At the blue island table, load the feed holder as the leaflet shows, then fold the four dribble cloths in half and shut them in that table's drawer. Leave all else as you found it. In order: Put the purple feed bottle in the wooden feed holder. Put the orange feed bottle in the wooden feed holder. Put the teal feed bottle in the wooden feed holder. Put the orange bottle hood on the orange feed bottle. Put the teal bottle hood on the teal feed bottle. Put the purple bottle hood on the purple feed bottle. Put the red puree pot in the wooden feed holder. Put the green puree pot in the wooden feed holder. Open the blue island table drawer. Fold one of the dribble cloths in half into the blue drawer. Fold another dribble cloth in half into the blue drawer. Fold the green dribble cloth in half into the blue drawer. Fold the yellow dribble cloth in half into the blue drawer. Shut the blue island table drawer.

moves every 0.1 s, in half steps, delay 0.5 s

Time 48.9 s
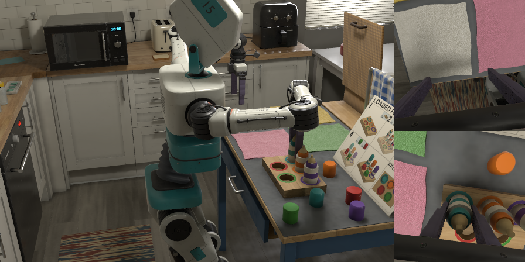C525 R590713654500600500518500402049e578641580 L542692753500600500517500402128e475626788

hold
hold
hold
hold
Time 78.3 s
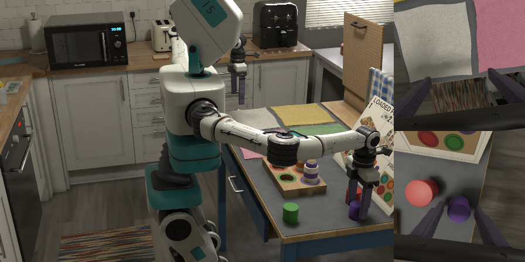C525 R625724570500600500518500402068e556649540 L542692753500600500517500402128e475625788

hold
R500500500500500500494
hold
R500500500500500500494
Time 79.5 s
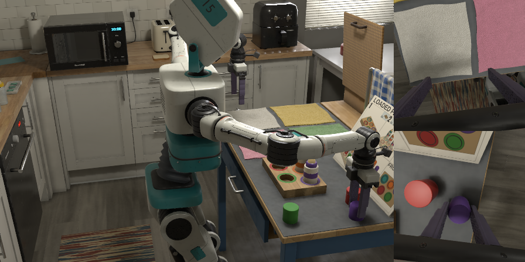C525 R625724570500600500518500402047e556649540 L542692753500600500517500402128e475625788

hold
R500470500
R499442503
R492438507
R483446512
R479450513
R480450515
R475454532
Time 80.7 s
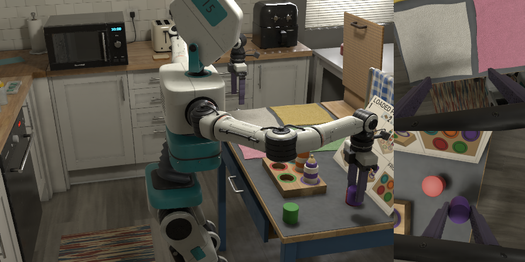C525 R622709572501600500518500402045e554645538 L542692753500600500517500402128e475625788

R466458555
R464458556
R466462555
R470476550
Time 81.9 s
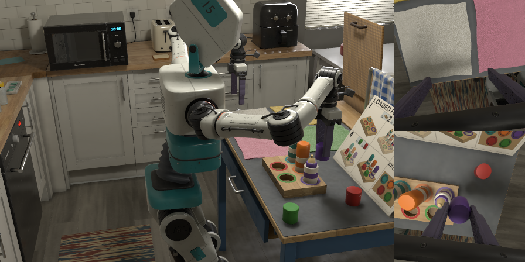C525 R601686604500600499518499402045e558635545 L542692753500600500517500402128e475625788

R499508509
hold
hold
R500500500
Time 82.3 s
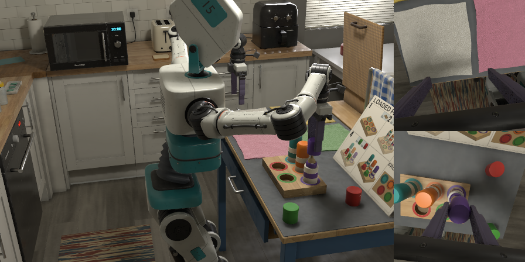C525 R597686612500600499518499402045e561632549 L542692753500600500517500402128e475625788

hold
R500502500
R500512500
R500524500
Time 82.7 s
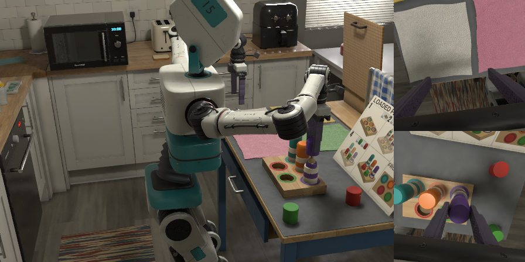C525 R596688615500600500518500402045e562633550 L542692753500600500517500402128e475625788

R499530498
R499528498
R499520498
R500514500
R500512500
R500512500
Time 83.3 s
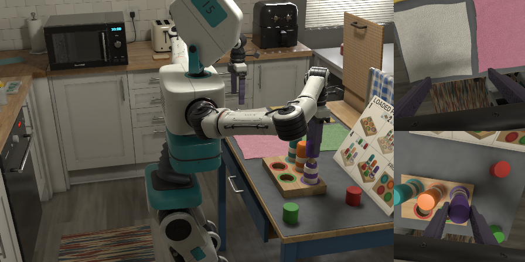C525 R596690615500600500518500402045e562634549 L542692753500600500517500402128e475625788

R500510500
R500510500
R500510500
R500512500
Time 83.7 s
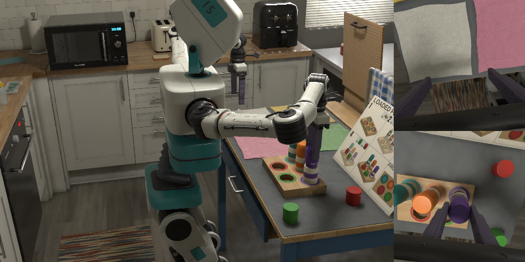C525 R596695615500600500518500402045e562636548 L542692753500600500517500402128e475625788

R500512500
R500512500
R500510500
R500512500
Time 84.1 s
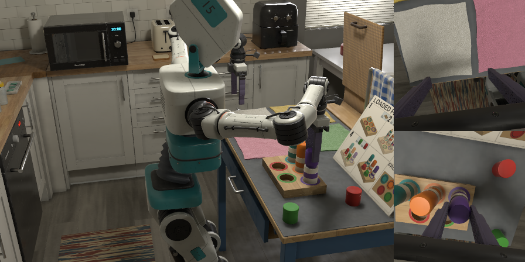C525 R596698615500600500518500402045e562637548 L542692753500600500517500402128e475625788

R500512500501500502500
hold
hold
R500508500
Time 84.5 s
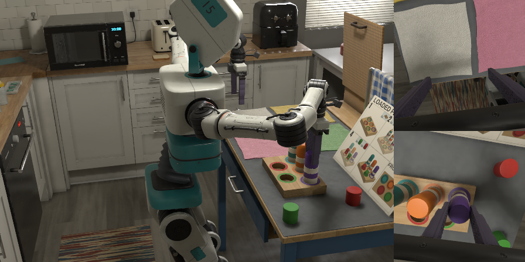C525 R596700615500600500518500402045e562638548 L542692753500600500517500402128e475625788

R500504500501500502519
R500502500
hold
R500500500500500500500
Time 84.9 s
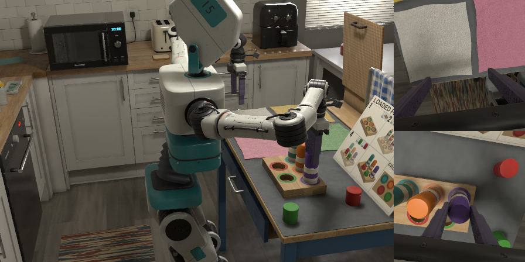C525 R596700615500600500518500402045e562638548 L542692753500600500517500402128e475625788

hold
hold
hold
hold
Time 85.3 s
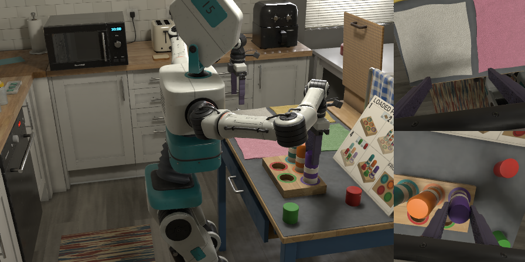C525 R596700615500600500518500402049e562638548 L542692753500600500517500402128e475626788

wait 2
R516500503
R531500505e512494517
R536502507e513492519
R536500507
R536500507
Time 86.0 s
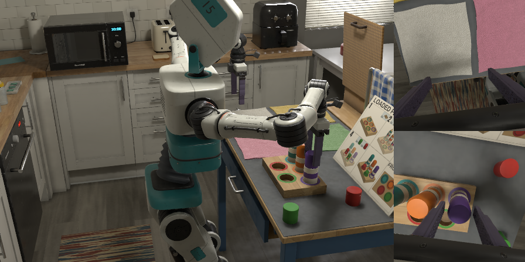C525 R596700615500600500518500402064e562638548 L542692753500600500517500402128e475625788

R537502503499500498508
R548512478
R557520454
R551524445
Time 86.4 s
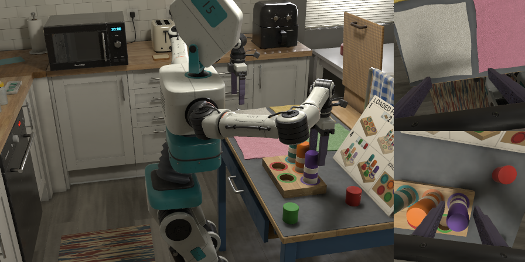C525 R601700615499600500518500402064e564637551 L542692753500600500517500402128e475625788

R539524447
R534524449
R532524450
R534524449
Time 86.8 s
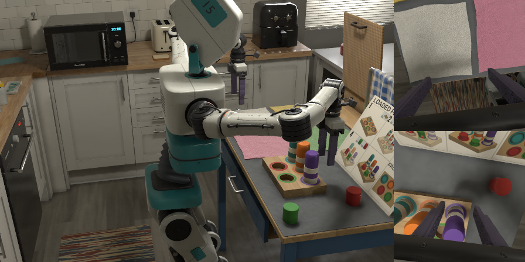C525 R609700616500600500518500402064e567638554 L542692753500600500517500402128e475626788

R532524450
R526530458
R519536468
R509536482
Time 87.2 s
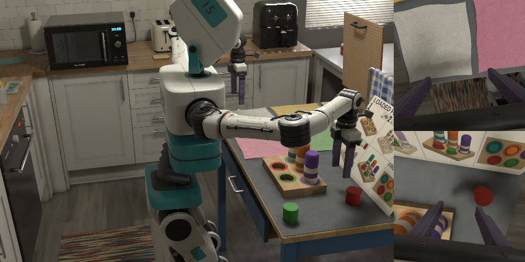C525 R620706603500600500518500402072e566642552 L542692753500600500517500402128e475626788

R503530495
R500526500e500502500
R500524500
R501514502
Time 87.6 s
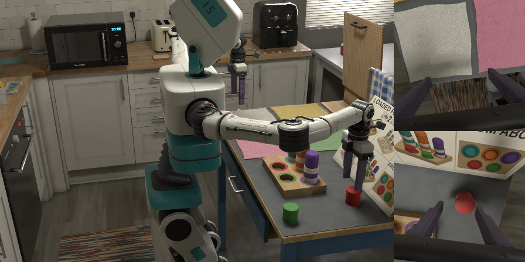C525 R627712592500600500518500402072e565645550 L542692753500600500517500402128e475626788

hold
R500500500
R500500500500500500494
hold
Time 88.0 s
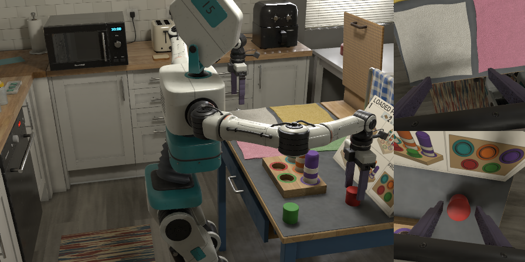C525 R628719590500600500518500402072e565647550 L542692753500600500517500402128e475626788

hold
hold
R500500500500500500494
hold
R500500500500500500494
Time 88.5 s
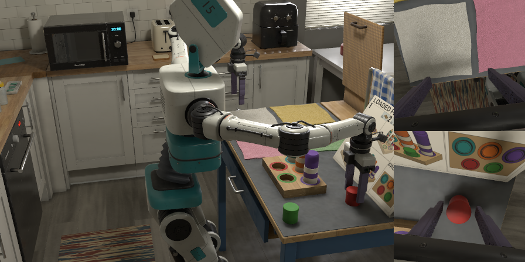C525 R629722590500600500518500402072e565647550 L542692753500600500517500402128e475625788

hold
R500500500500500500494
hold
R499500498500500500494
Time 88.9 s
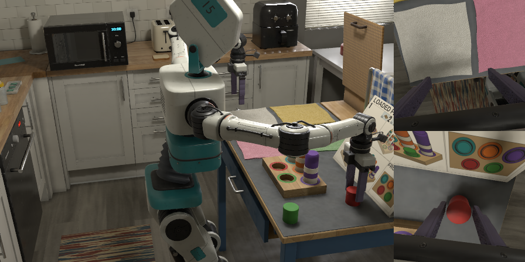C525 R629722590500600500518500402060e565647550 L542692753500600500517500402128e475625788

hold
R500500500
hold
hold
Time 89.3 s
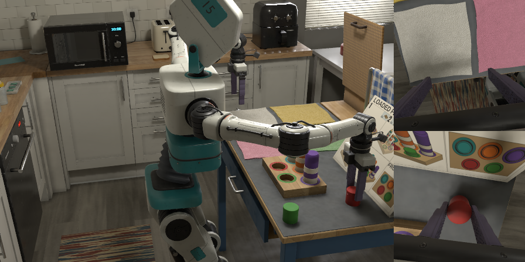C525 R629722590500600500518500402050e565647550 L542692753500600500517500402128e475625788

R500476500
R496452499
R474450498
R451460493
R441462488
R437466489
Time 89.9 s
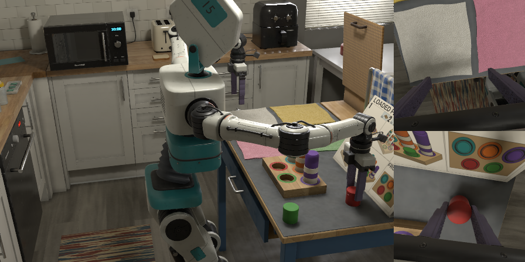C525 R628722590500600500518500402050e565647550 L542692753500600500517500402128e475625788

R424478491
R410490494
R403496494
R405496500
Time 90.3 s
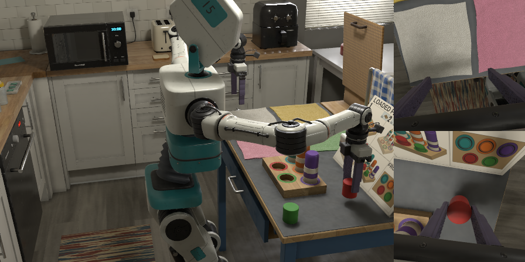C525 R623712589501600500518499402050e561644546 L542692753500600500517500402128e475625788

R417498523e468496479
R428500551
R433500564
R438500567
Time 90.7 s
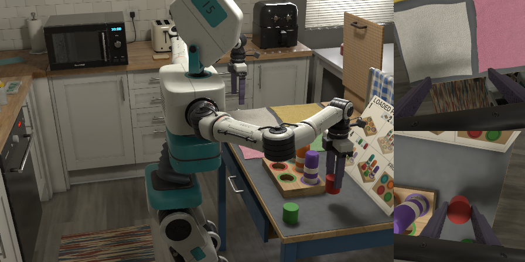C525 R609707587501600500518499402050e551644536 L542692753500600500517500402128e475625788

R457502573503498501500
R477502583
R487500588
R487502588e562476566
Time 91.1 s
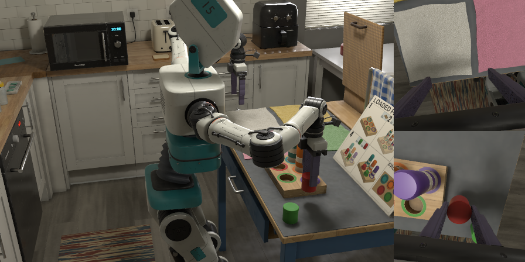C525 R588706592501600499518499402050e544644531 L542692753500600500517500402128e475626788

R487502588
R487500588
R485500589
R487502582
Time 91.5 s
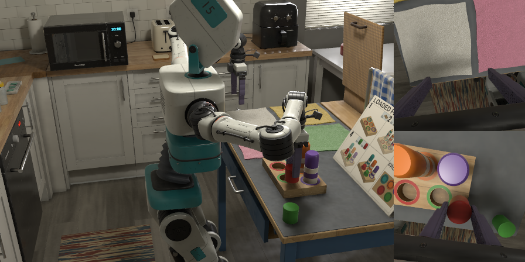C525 R578707606501600500518500402050e553642538 L542692753500600500517500402128e475626788

R491506556
R496510527
R497514511
R499512509
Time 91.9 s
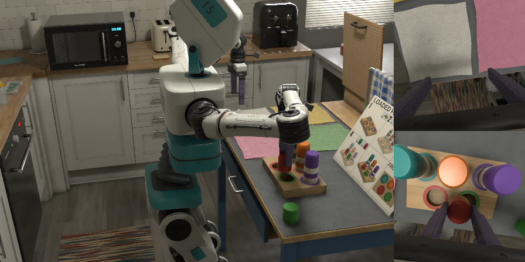C525 R575707628500600500518499402050e566637554 L542692753500600500517500402128e475625788

R501506508
hold
hold
hold
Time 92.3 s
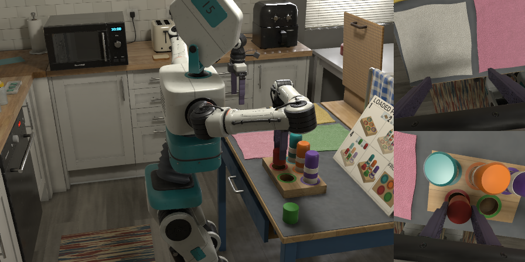C525 R573708641500600500519500402050e573637566 L542692753500600500517500402128e475625788

R499502498
R499504498501502502500
R499506498
R499506498
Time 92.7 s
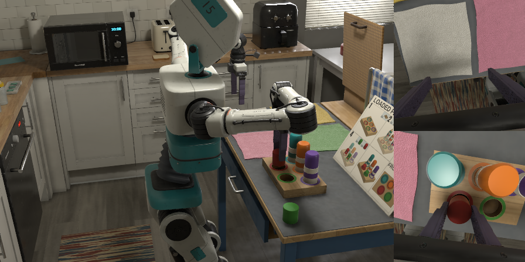C525 R573710642500600500519500402050e574637567 L542692753500600500517500402128e475626788

R497506499
R498508501
R500510500
R500510500
R500510500
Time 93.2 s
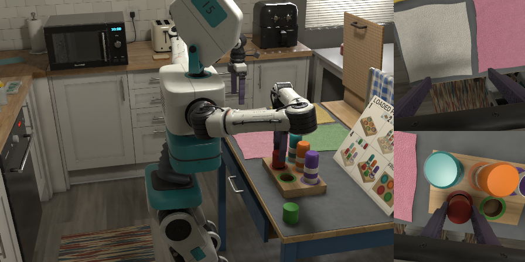C525 R573711642500600501518501402050e573638567 L542692753500600500517500402128e475626788

R500510500
R500510500e500496506
R500510500e500496506
R500508500
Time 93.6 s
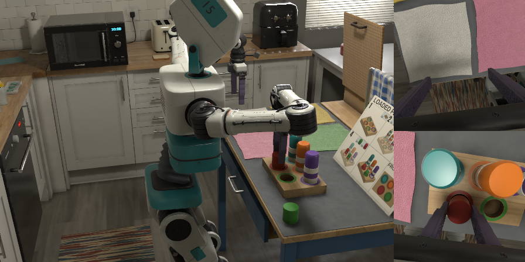C525 R572713642500600500518501402050e574639567 L542692753500600500517500402128e475626788

R500510500500500500500
R500510500
R500510500
R500510500
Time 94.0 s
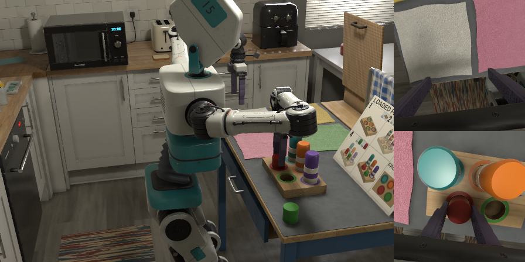C525 R572716642500600500518500402050e574640567 L542692753500600500517500402128e475626788

R500510500
hold
hold
R500506500
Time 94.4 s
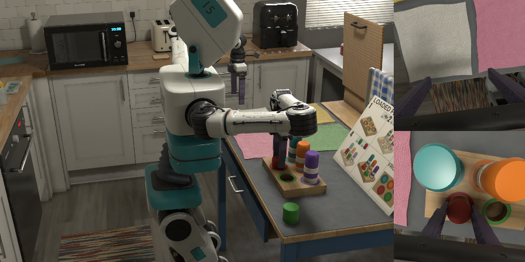C525 R572718642500600500518500402050e574640567 L542692753500600500517500402128e475626788

R500502500501500502520
R500500500
hold
hold
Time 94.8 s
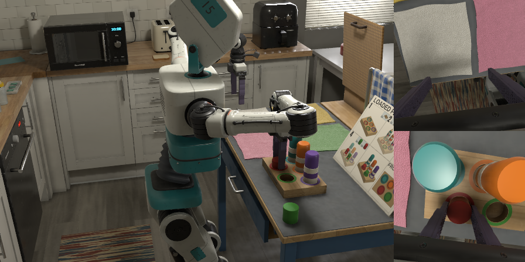C525 R572719642500600500518500402050e574641568 L542692753500600500517500402128e475626788

hold
hold
hold
hold
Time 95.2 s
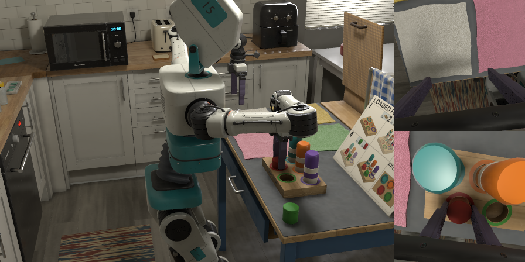C525 R572719642499600500518500402050e574641568 L542692753500600500517500402128e475626788

R500484500
R502468499499500498500
R502462499
R500464494500500500504
R493472460
R488484424
